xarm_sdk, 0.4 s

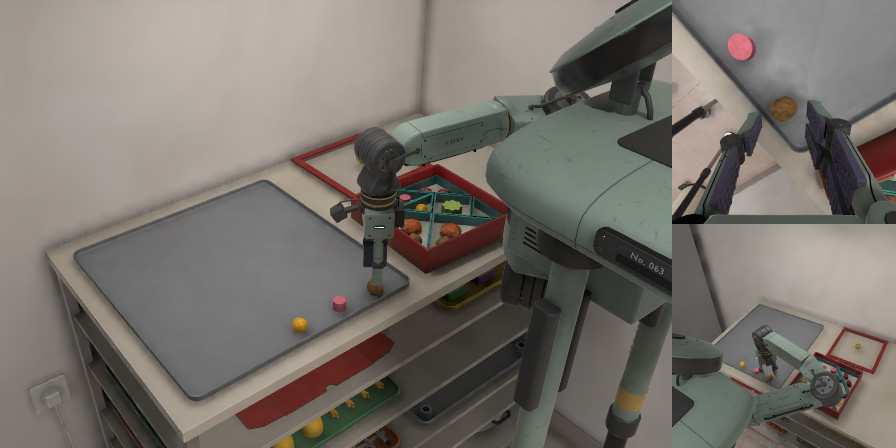R 537 71 63, 0 0 -100, 82 -57 0, 46. Base. Camera -276 750 868, 67 -49 -55, -59 -81 -1
arm.set_servo_cartesian([537.4, 70.8, 63.3, 179.9, -0.1, 55.5])
arm.set_gripper_position(329)
base.move(0.0, 0.0, 0.0)

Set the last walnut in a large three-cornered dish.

arm.set_servo_cartesian([537.6, 70.8, 55.8, 179.8, -0.1, 55.5])
base.move(0.1, 0.1, 0.0)
